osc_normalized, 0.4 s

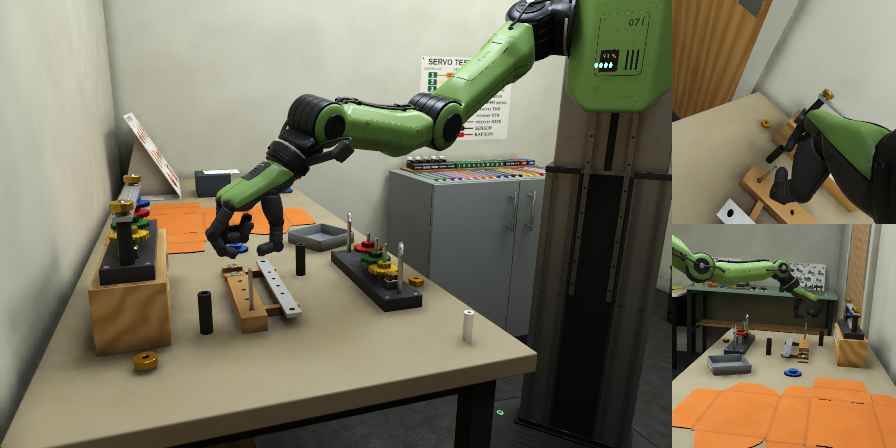R 726 -395 99, 8 -4 -100, 88 -47 9, 16, tips 17 25 107, 17 68 108, 6 44 74, -10 40 66. Base. Camera 1215 44 312, -83 -50 -24, -52 86 0

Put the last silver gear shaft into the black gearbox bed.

[0.000, 0.003, -0.130, -0.001, 0.001, 0.013, 0.83, 0.000, 0.013, 0.000, -0.001, -0.023, 0.000, 0.000, 0.000, 0.000, 0.000, 0.000, 0.000, 0.000, 0.000, 0.000]
